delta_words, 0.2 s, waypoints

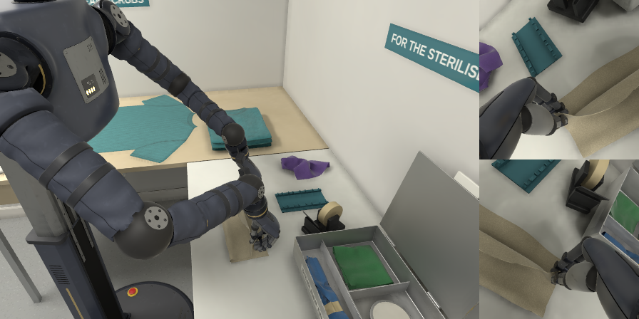R 36 707 636, -38 92 0, 91 37 20, 0, tips 14 42 126, 21 54 127, 4 52 126, -13 47 122, -28 49 109. L 3 708 841, -36 92 -13, -92 -37 -11, 0, tips 14 -41 125, 22 -52 126, 4 -51 126, -13 -47 121, -27 -49 109. Base. Camera 1611, -1 56 83, 100 1 0

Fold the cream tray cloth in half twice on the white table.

R right 3 down 3 tipleft 1t502515495i499490496m501497499r500500500 L right 2 down 3 tipleft 1t501488496i499507497m500504498r500500500l500500500 B500500500
